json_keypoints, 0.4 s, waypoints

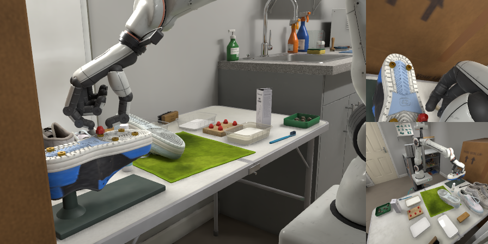R 554 323 865, 2 1 -100, 57 82 2, 9, tips 25 45 155, 25 88 156, 9 62 105, -14 57 93, -30 56 84. Base. Camera -112 767 1072, 66 -71 -24, -74 -67 -3
{"arm": {"points": [551.9, 321.2, 984.6, 546.1, 310.9, 864.3, 562.6, 334.5, 864.9], "thumb": [24.7, 45.0, 154.6], "index": [25.4, 88.4, 156.3], "middle": [9.1, 61.7, 105.2], "ring": [-14.3, 57.3, 93.5], "little": [-30.3, 55.6, 84.4]}, "base": [0.0, 0.0, 0.000]}

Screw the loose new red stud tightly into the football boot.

{"arm": {"points": [555.3, 322.9, 985.0, 554.2, 311.8, 864.6, 555.8, 340.8, 865.4], "index": [25.4, 88.2, 156.2], "middle": [8.8, 61.9, 104.7], "ring": [-14.5, 58.0, 93.1], "little": [-30.2, 55.8, 83.5]}, "base": [0.1, -0.2, 0.000]}
